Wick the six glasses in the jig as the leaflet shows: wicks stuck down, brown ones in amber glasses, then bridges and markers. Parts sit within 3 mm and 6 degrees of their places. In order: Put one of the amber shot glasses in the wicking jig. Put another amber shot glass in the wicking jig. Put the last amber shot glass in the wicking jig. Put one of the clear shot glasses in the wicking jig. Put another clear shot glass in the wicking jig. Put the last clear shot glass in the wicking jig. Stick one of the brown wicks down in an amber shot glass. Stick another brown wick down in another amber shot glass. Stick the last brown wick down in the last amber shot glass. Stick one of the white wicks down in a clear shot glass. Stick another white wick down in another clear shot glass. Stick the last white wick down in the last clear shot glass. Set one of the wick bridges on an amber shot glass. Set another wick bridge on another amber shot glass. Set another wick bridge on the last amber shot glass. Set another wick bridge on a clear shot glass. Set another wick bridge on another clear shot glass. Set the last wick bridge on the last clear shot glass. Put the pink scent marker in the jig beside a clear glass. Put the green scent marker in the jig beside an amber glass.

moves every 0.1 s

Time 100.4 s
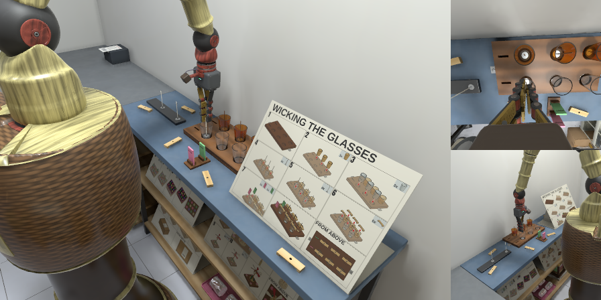C534 R484643511499600500561500421001e451480477

R499498498
R499496498
R499494499
hold
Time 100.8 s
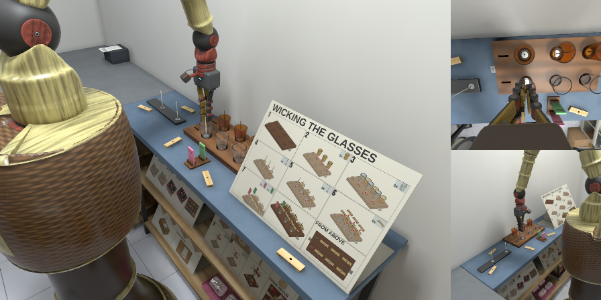C534 R483643511499600500561500421001e451479477

hold
hold
hold
R500500499
R500502499
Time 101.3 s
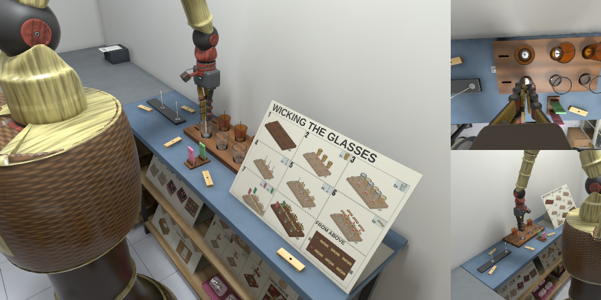C534 R483642511499600500561500421001e451479477

hold
R500499499500500500510
R500498499500500500508
hold
